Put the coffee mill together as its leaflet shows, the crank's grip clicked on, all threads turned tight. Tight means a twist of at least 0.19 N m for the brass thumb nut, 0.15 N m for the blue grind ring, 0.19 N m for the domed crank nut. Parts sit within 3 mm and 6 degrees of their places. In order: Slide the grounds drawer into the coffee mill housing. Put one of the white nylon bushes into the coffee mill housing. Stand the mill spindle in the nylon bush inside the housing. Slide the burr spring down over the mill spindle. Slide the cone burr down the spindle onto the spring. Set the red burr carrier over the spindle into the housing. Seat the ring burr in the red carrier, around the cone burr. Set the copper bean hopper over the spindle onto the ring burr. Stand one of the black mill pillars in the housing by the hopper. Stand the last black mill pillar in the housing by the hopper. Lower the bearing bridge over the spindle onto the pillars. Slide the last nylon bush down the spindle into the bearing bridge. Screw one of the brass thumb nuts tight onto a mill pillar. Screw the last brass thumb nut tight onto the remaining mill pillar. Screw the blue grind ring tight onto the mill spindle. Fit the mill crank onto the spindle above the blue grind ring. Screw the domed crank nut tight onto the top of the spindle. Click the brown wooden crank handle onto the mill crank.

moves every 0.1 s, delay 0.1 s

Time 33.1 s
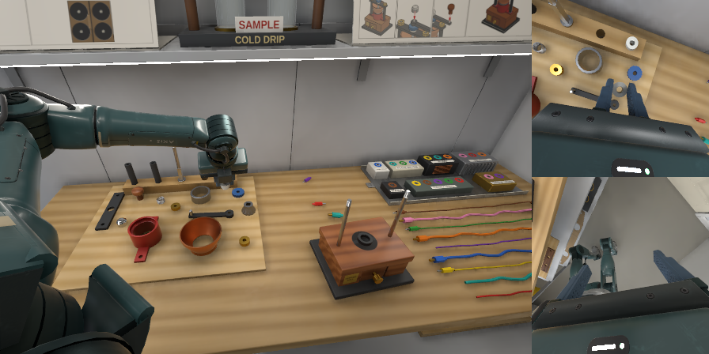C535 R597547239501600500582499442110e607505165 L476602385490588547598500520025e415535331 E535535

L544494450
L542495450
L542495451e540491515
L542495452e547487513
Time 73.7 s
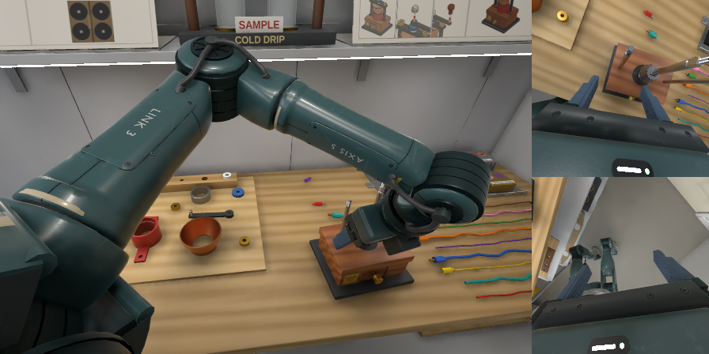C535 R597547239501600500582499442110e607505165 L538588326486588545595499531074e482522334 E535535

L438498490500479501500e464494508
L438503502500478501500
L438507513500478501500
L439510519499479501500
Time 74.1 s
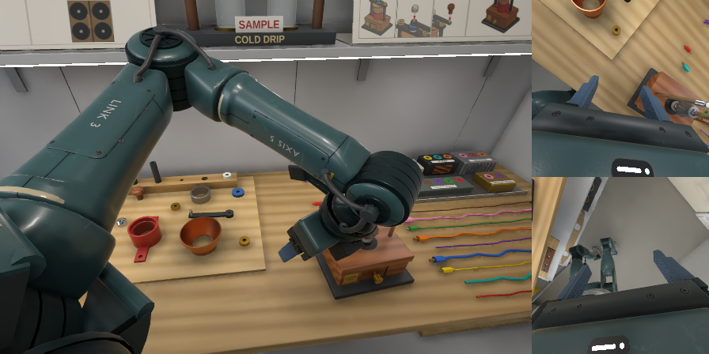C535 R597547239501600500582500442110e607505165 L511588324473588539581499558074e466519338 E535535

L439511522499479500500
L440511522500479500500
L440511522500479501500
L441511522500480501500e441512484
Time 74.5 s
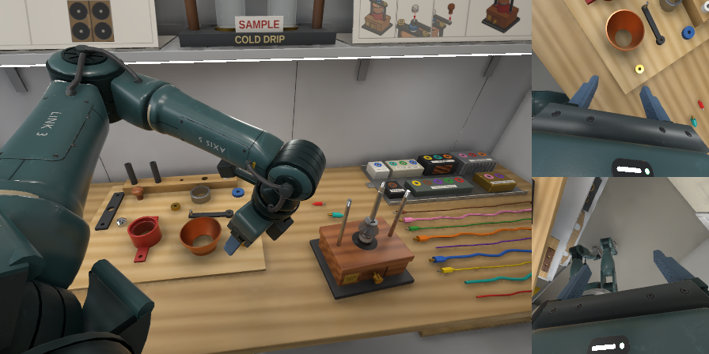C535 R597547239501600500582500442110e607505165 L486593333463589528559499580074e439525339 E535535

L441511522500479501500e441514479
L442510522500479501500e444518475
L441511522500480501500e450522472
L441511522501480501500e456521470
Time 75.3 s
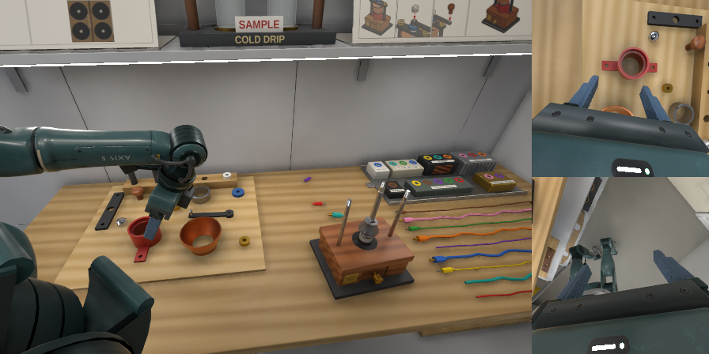C535 R597547239501600500582500442110e607505165 L435603352453588501502500600074e397541318 E535535

L469505513501489501500
L484503508501495501500
L494501504
hold
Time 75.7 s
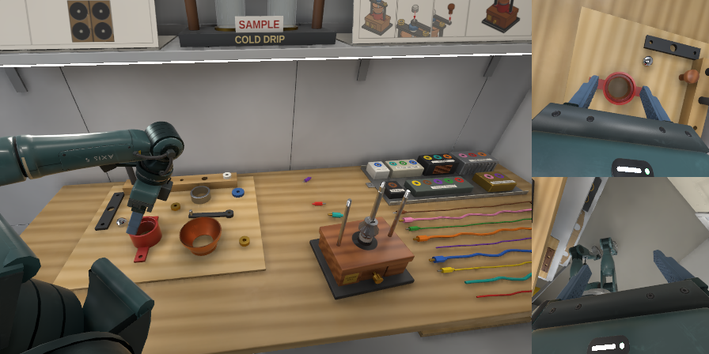C535 R597547239501600500582499442110e607505165 L423605357454588494488500599074e392544312 E535535

L500499500500500500500
hold
L500502501500500500512
L500507501
L500514501
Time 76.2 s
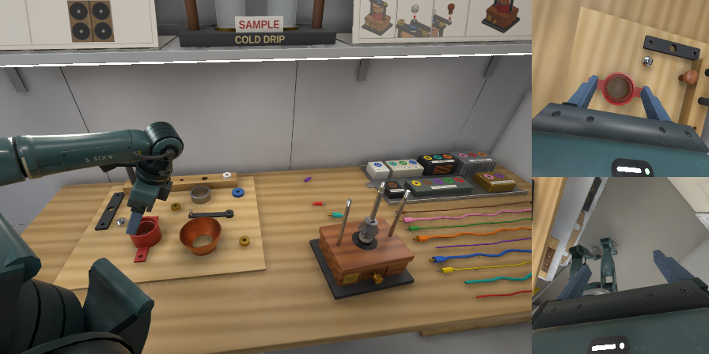C535 R597547239501600500582499442110e607505165 L423605357454588494488500599081e392544312 E535535

L500521501
L501522500
L501517500
L500510500
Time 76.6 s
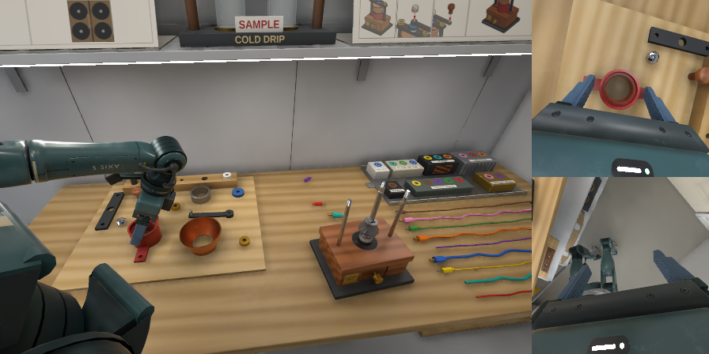C535 R597547239501600500582499442110e607505165 L424613357453588494488500599086e394543314 E535535

hold
hold
hold
hold
L500500501500500500460
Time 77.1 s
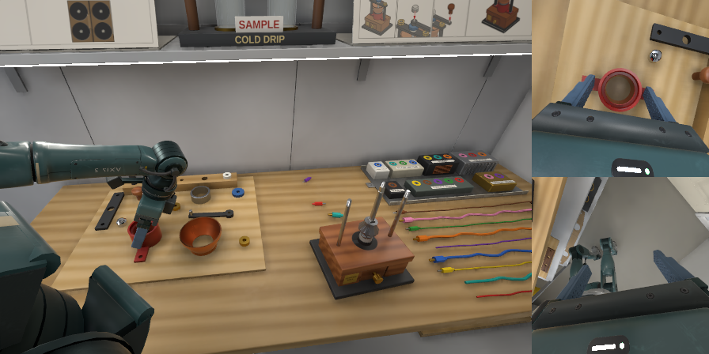C535 R597547239501600500582499442110e607505165 L424615357453588494488500599086e394543315 E535535

L500500500500500500460
L500500500500500500460
L500500500500500500460
L500500500500500500490
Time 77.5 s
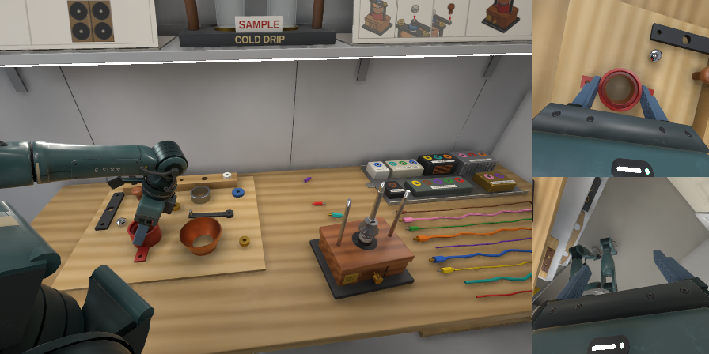C535 R597547239501600500582499442110e607505165 L424615357453588494488500599068e394543315 E535535

L500500500500500500490
L500499500500500500490
L500494500
L501487500
L507479500500502500500
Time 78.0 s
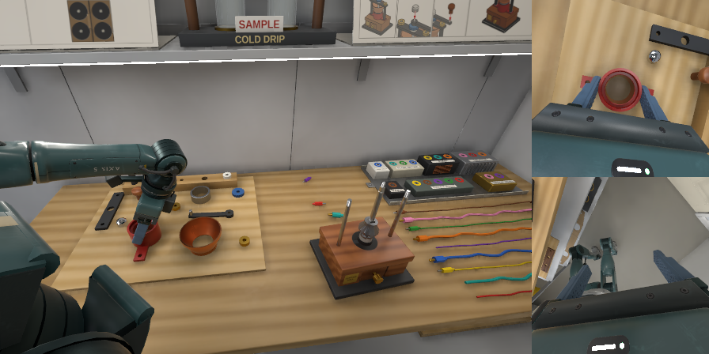C535 R597547239501600500582499442110e607505165 L424614357453588494488500599068e394543314 E535535

L515474499500505500500
L530473497500510500500
L544472495500515500500
L553472494500519501500
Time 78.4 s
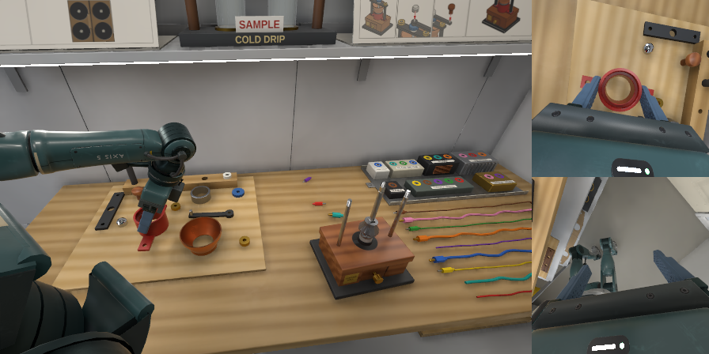C535 R597547239501600500582499442110e607505165 L433603356453588500499500600068e395542316 E535535

L556472494500520501500
L557471494500520500500
L557470494500520499500
L558470494500520499500e542476523
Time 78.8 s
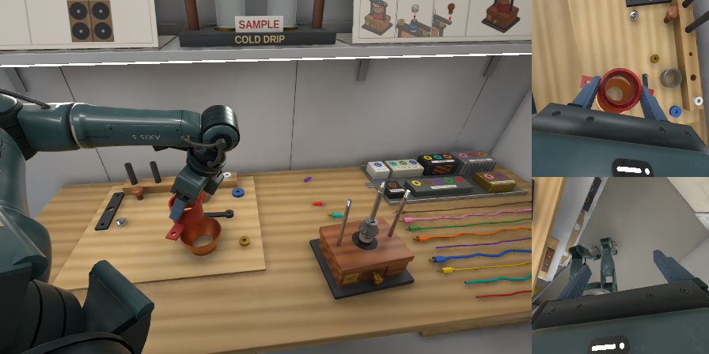C535 R597547239501600500582499442110e607505165 L457590353454588514528500596068e408536327 E535535

L560470494499520500500e546468520
L558471494499520500500e549464514
L558471494500520500500e548461507
L558471494501519500500e548463502
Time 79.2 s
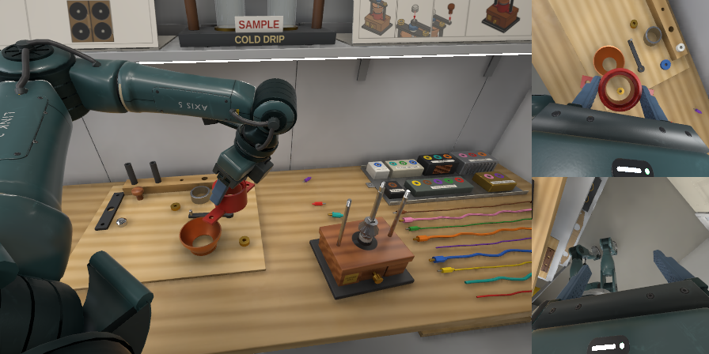C535 R597547239501600500582499442110e607505165 L482578350460588526556501583068e427523335 E535535

L559471494500520499500e548466497
L559471494500520499500e545473495
L559471494500520500500e545480494
L560475493500520500500e545486494
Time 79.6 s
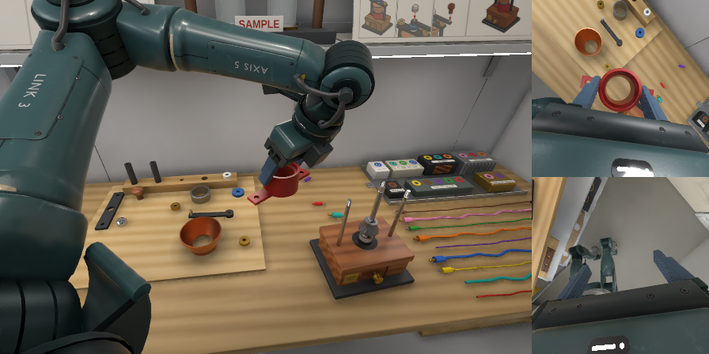C535 R597547239501600500582499442110e607505165 L508565347470588537578500563068e448508334 E535535

L563479493500520499500e546490492
L563484492501520499500
L563488492501520499500
L555495493500517499500
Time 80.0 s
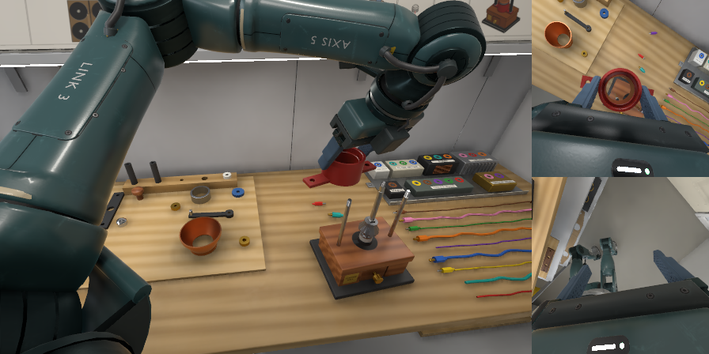C535 R597547239501600500582499442110e607505165 L535556344482588544593500537068e468504331 E535535

L544503495500514499500
L525514498500508500500
L510522499500503500500
L502521500
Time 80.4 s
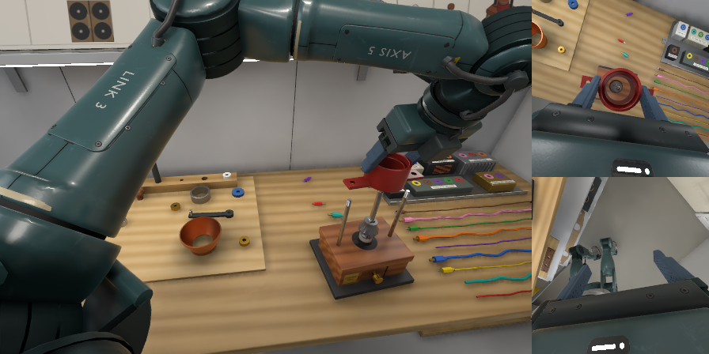C535 R597547239501600500582499442110e607505165 L551559342490588547598500521068e482506327 E535535

L500514501
L499506500
hold
L500499500
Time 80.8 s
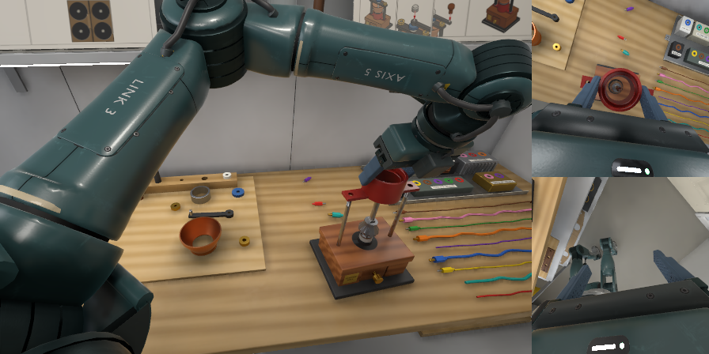C535 R597547239501600500582499442110e607505165 L551565342490588547598500521068e483509329 E535535

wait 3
L500500499
L500502499
L500504499
L500505500
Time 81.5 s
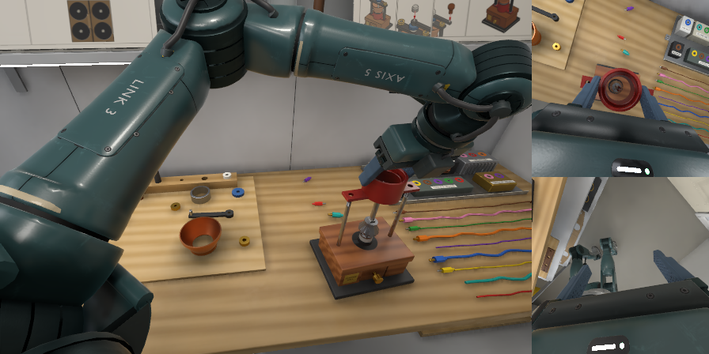C535 R597547239501600500582499442110e607505165 L551565341490588546598500521068e483509329 E535535

L500505500
L500505500
L500504500
L500504500
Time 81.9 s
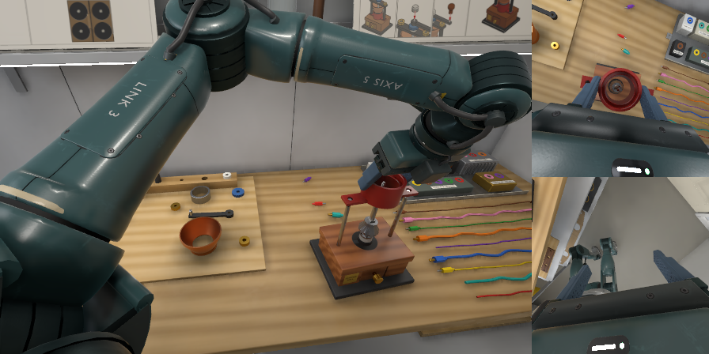C535 R597547239501600500582499442110e607505165 L551568341490588546598500521068e483510329 E535535

L500505500
L500505500
L500505500
L500505499
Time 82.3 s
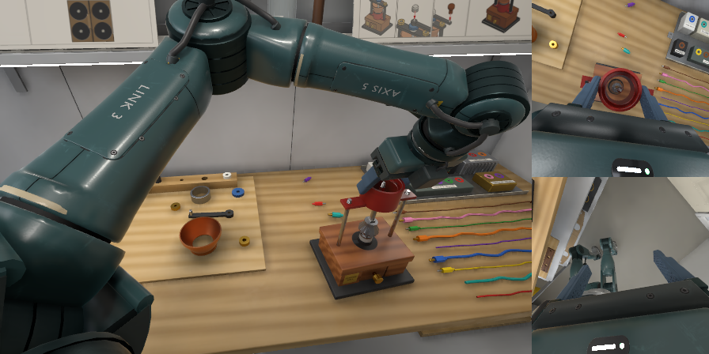C535 R597547239501600500582499442110e607505165 L551570342490588546598500521068e484511329 E535535

L500505499
L500504500
L500503500
hold
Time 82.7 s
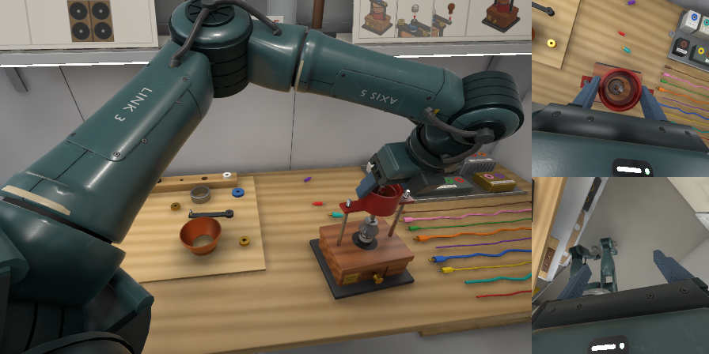C535 R597547239501600500582499442110e607505165 L551572342490588547598500521068e484512330 E535535

hold
hold
L500506500
L500513500
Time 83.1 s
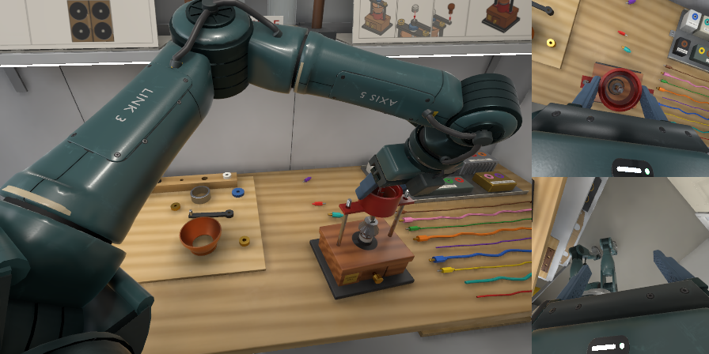C535 R597547239501600500582499442110e607505165 L551573342490588547598500521068e484512330 E535535

L500524499
L500532499e504512503
L500537500e505514503
L500535500
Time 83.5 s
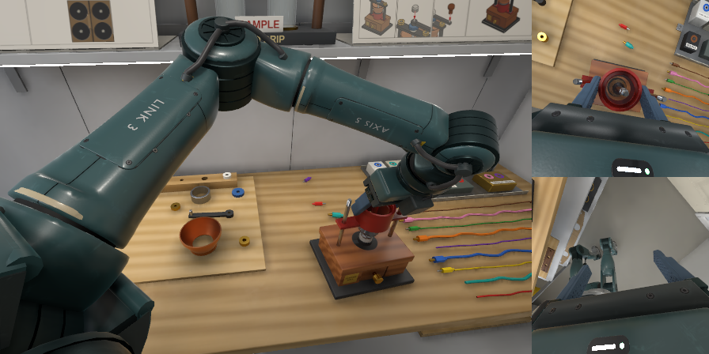C535 R597547239501600500582499442110e607505165 L551584342490588547598500521068e485517331 E535535

L500529500
L499522500
L500513500
L500508499
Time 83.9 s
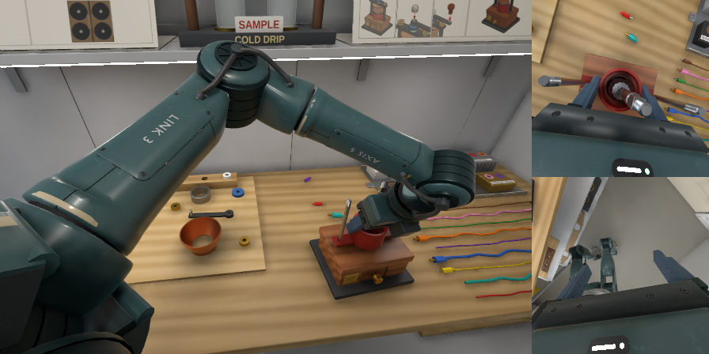C535 R597547239501600500582499442110e607505165 L551596342490588546598500521068e488523332 E535535

L500503500
hold
hold
hold
L500500500500501500510
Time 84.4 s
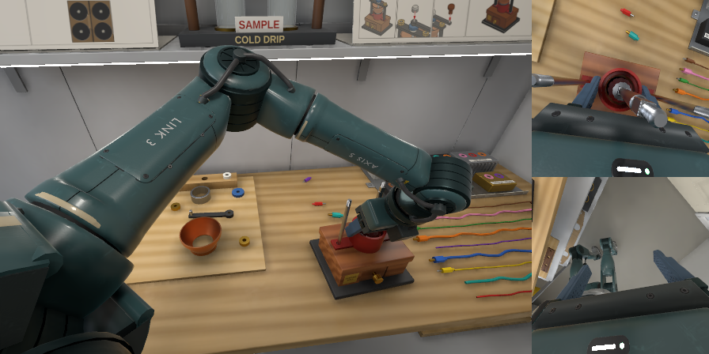C535 R597547239501600500582499442110e607505165 L551598342490588547598500521068e488524332 E535535

L500500500500501500507
L500500499500500500500
hold
L500497498
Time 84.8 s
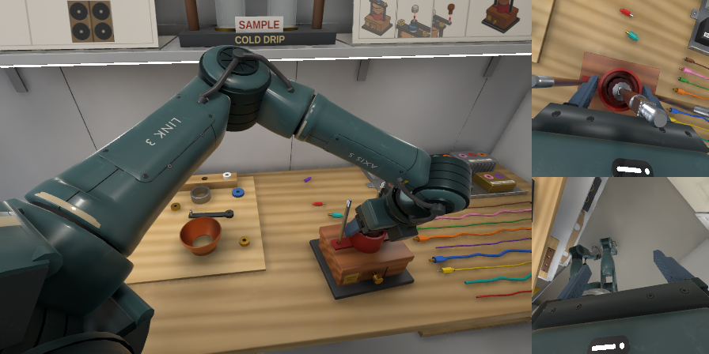C535 R597547239501600500582499442110e607505165 L551598342490588547598500520075e488524332 E535535

L501492496
L502482491
L503471484
L497470477
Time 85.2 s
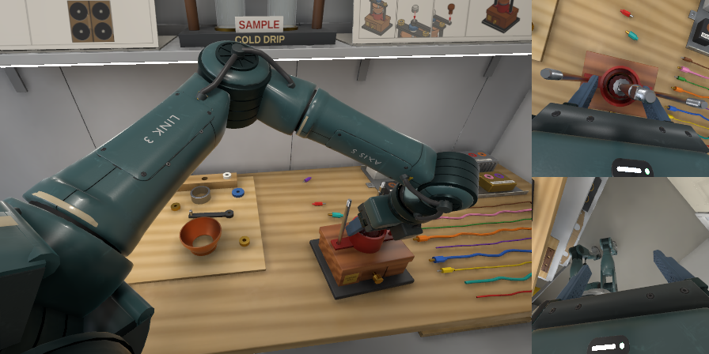C535 R597547239501600500582499442110e607505165 L551594340490588547598500520075e488522331 E535535

L485479473
L470492470
L458505467e480490505
L450512475
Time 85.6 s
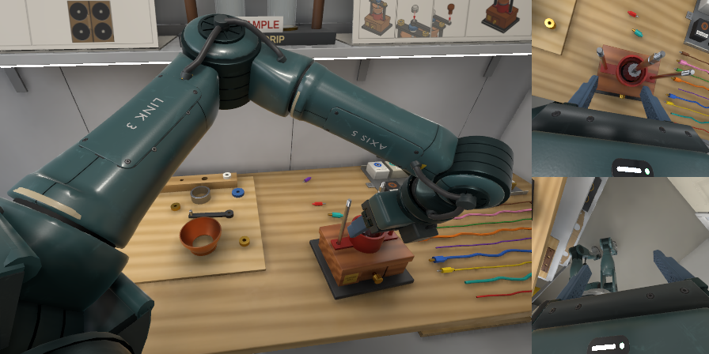C535 R597547239501600500582499442110e607505165 L545585329491588547598500520075e484516331 E535535

L449514493
L450514515
L451514533
L452513543e436508510
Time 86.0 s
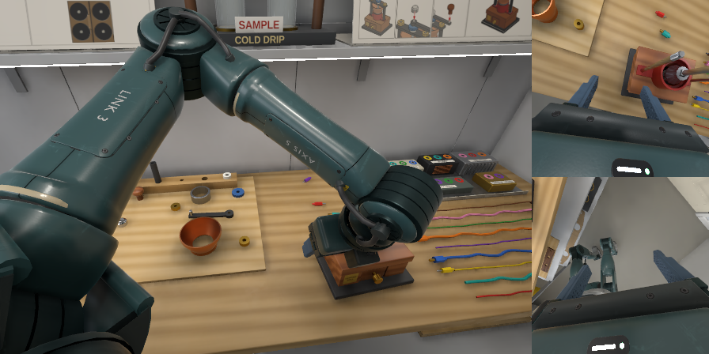C535 R597547239501600500582500442110e607505165 L524590325491588547598499520075e470515336 E535535

L451512547e433510504
L452511547e433513499
L453511546500500500500e435523494
L453512547e437530490
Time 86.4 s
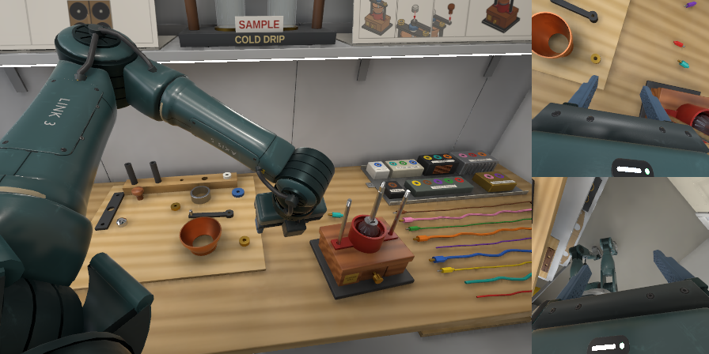C535 R597547239501600500582500442110e607506165 L501596347491588547598500520075e434523337 E535535

L453512547e443531485
L452512548
L453512547500500500500
L453511547
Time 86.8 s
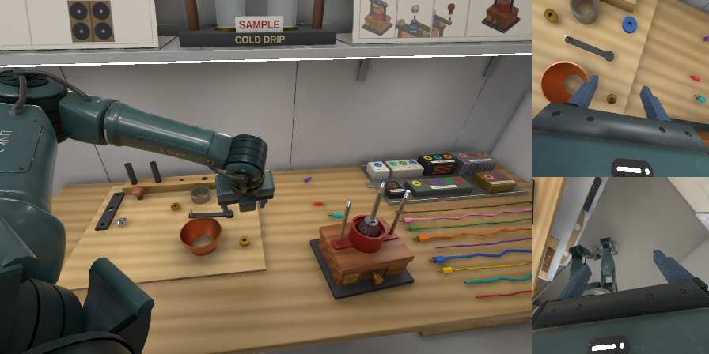C535 R597547239501600500582500442110e607505165 L483601365491588546598500520075e417532332 E535535

L453511546
L454511546
L455511545
L463509538
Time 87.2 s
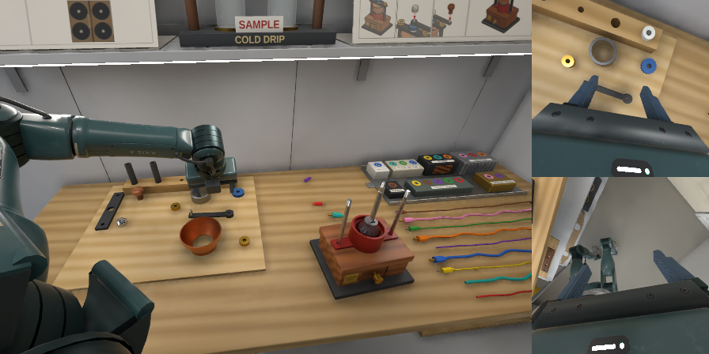C535 R597547239501600500582500442110e607505165 L463606385491588546598500520075e405538325 E535535

L474506526
L487502515
L495500506
hold
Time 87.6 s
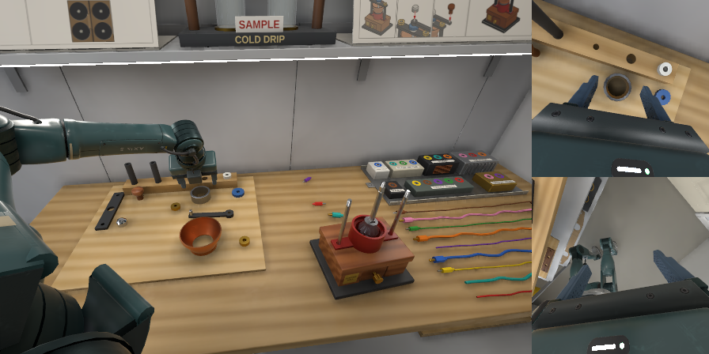C535 R597547239501600500582499442110e607505165 L451609398491588546598500520075e403539323 E535535

hold
hold
L500504500
L500509499
L500516499
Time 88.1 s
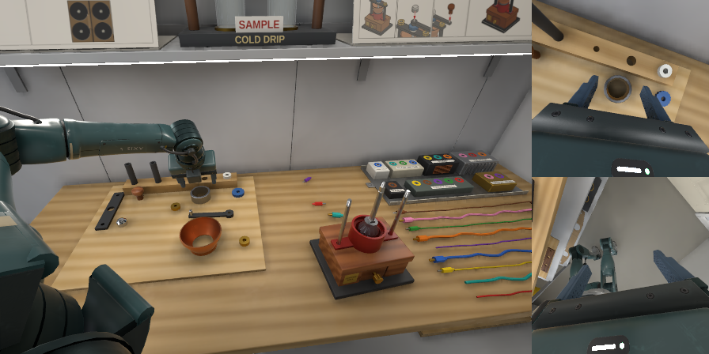C535 R597547239501600500582499442110e607505165 L450609398491588546598500520075e403540323 E535535

L501520499
L500518499
L500511499
L500505500
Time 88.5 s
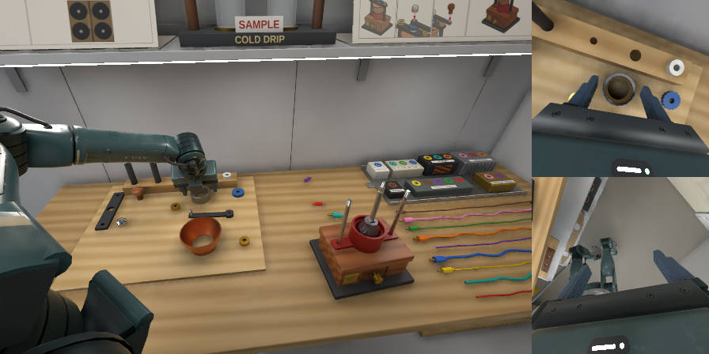C535 R597547239501600500582499442110e607505165 L451616397490588546598500520075e404541325 E535535

hold
L500500500
hold
L500500500500500500460
L500500500500500500460
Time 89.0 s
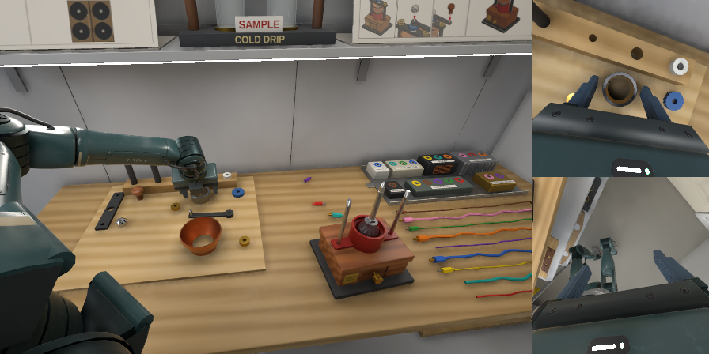C535 R597547239501600500582499442110e607505165 L451618397491588546598500520075e405541325 E535535

L500500500500500500460
L500500500500500500460
L500500500500500500490
L500500500500500500490
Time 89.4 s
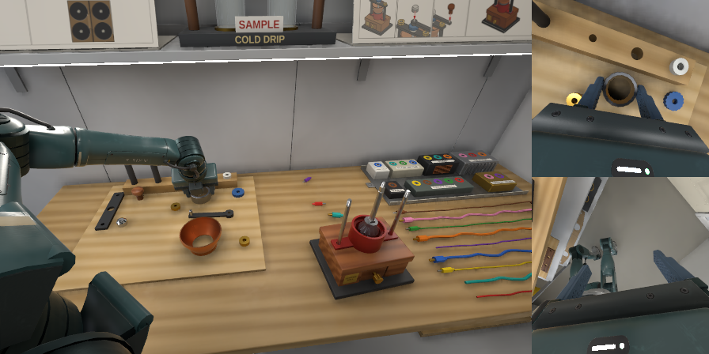C535 R597547239501600500582499442110e607505165 L451618398491588546598500520057e405541325 E535535

L500499500500500500490
L500494500
L501487500
L506479497
L513474493
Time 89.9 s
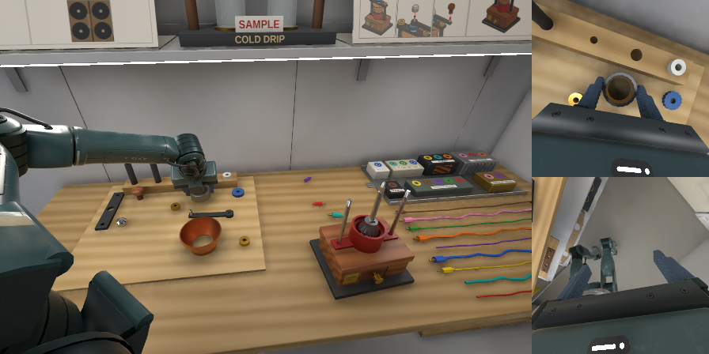C535 R597547239501600500582499442110e607505165 L451615397491588546598500520057e404541324 E535535

L525473486
L537474480
L547473476
L550472474
